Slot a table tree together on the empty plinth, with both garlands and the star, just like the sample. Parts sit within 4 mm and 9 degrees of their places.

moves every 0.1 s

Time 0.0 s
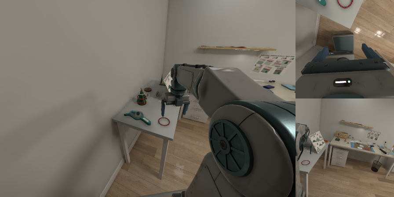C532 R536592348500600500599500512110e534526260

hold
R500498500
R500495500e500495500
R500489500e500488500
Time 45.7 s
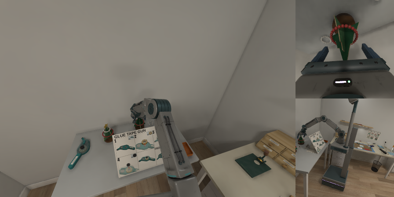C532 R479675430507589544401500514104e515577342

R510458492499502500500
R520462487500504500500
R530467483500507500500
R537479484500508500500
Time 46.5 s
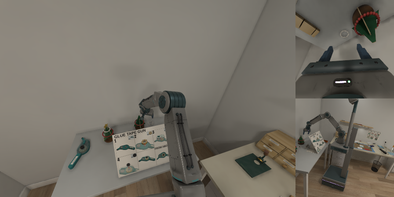C532 R503665425514590542405500531078e526562334

R521541522500508500500
R515545525500508500500
R511546527500509500500
R507545527501508500500
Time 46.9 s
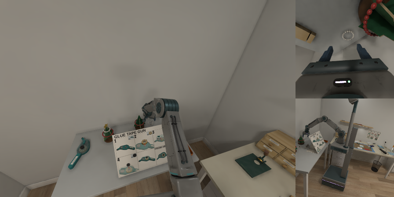C532 R509684435519590539410500543078e525578345

R504542526501507500500
R501535522501505500500
R500525515500503500500
R499514508
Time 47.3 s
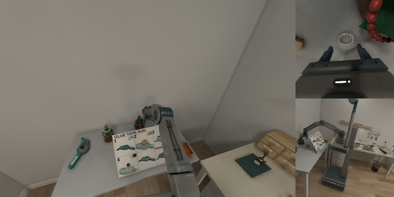C532 R510697443521590538413500548078e523596351

R500505503
hold
hold
hold
R499504502
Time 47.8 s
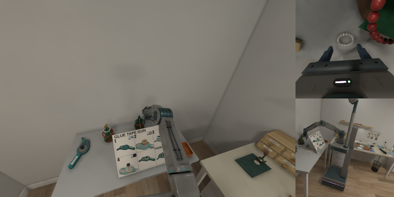C532 R509698444521590538412500548078e522598352

R497508502
R497511501
R499511501
R500510501
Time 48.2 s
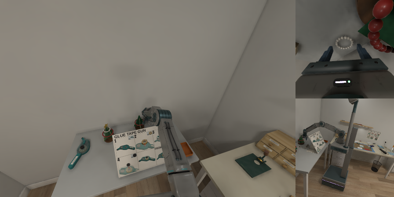C532 R509702445521590538412500548078e522602353

R500510500
hold
hold
hold
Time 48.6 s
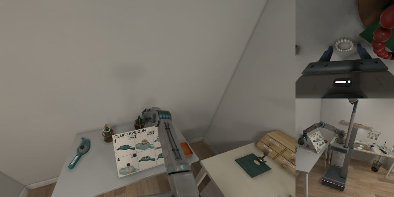C532 R509704444521590538412500548078e521604353

R500500500500500500474
hold
hold
hold
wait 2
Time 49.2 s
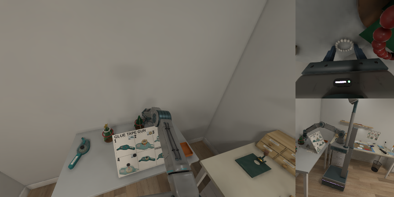C532 R509704444521590538412500548059e521604353

R500491500501500500490
R499480499
R497466494500500500500
R495457489
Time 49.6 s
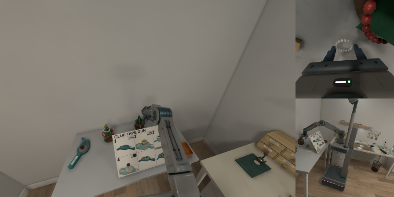C532 R508694443521590539412500548059e521597351

R492451485499500500500
R489450482
R485451482499499500500
R481452482
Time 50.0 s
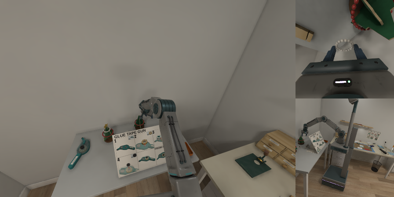C532 R503673436521590539412500547059e521579345

R477453483
R473456484499500500500
R467463487
R462472492
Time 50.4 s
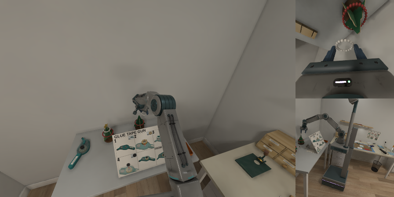C532 R492657430520590538412500547059e518568338

R464491498
R469508501500499500500
R482518503
R492517502
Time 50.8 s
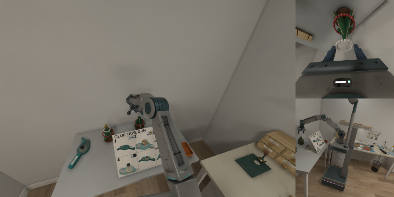C532 R480658429521590538411501546059e511572338

R498510501
R500503500
hold
hold
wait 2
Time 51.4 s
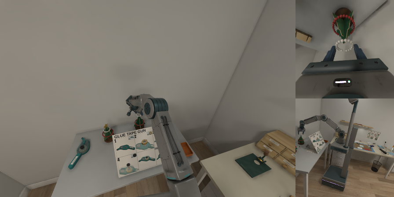C532 R479661430520590538411500546059e510573339

R500507500
R500515500
R500523500
R500526500
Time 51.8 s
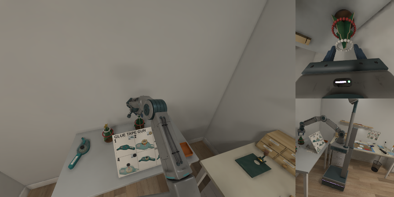C532 R479666430520590538411500546059e509576340

R500523500501500500500
R499517500
R500512500
R500510500
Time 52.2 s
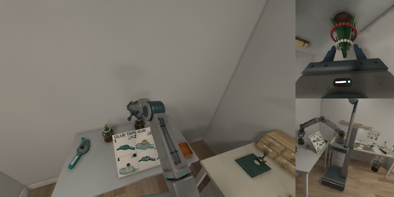C532 R479675430520590539411500547059e508580342

R500506500
R500502500
hold
hold
R500500500500500500517
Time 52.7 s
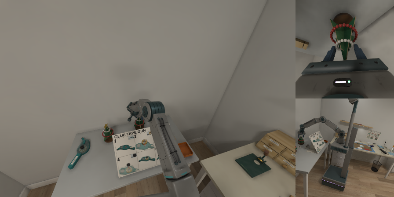C532 R479676430520590539411500546059e508580342

hold
hold
hold
R501495500
R501487500
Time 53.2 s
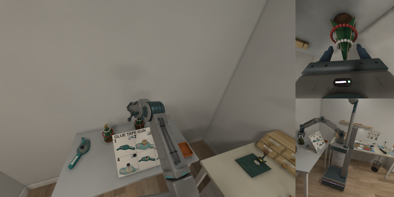C532 R479675430520590539411500546076e508580342

R502476499499501501500
R505468499
R513465498498504502460
R522468495496506502460
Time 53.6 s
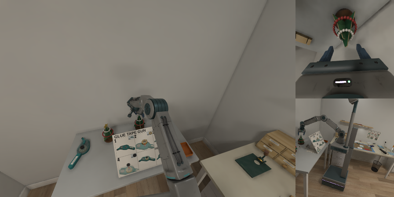C532 R482663429520591537413499549061e512574340

R533475493494509504461
R542482490492511505500
R548490486492513506500
R550497484492513506500
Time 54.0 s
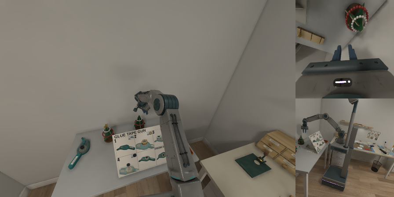C532 R498655425518595525421499562022e523567338

R550504481492513506500
R549509480492513507500e537493496
R547512479493513507500
R546516478494512508500
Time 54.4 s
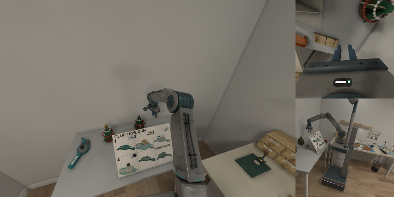C532 R517658418513598513433499574022e538563336

R543519477494512508500
R542521476494513508500
R540523475494513508500
R539525475495513509500
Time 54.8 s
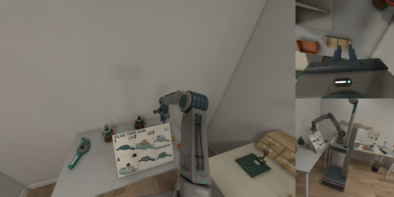C532 R535666408503600503448499585022e552563333

R537527474495513509500
R535529474496513509500
R531531475497511508500
R528531476497509507500
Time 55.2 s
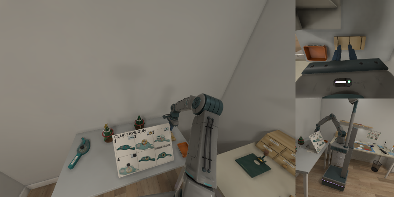C532 R552679396489599497466499594022e566566331

R521528481498507505500
R513522488
R506513494
R502505498500500500500
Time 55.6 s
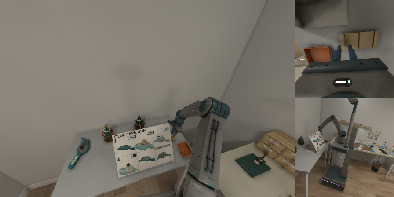C532 R558689390484599496472499596022e573570331

R501501500
hold
hold
R498508500
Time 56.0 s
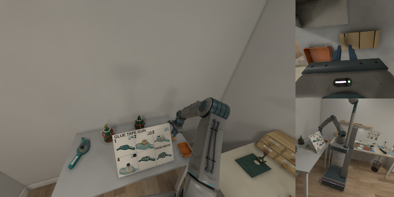C532 R558689391484599496472499596022e573570331

R496517500
R495521499
R496519499
R498511499
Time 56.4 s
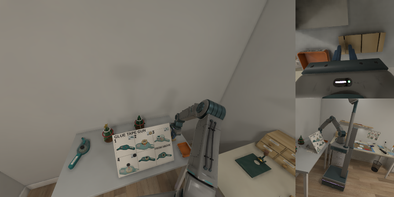C532 R556698390484599496472500596022e573575334

R500504500
hold
R500500500500500500478
hold
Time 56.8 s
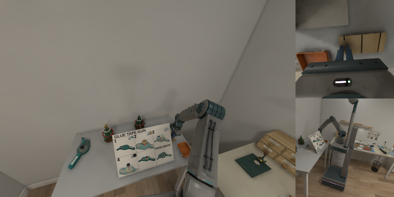C532 R556698390484599496472499596002e573575334

hold
hold
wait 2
R502491500
R502481502500501500500
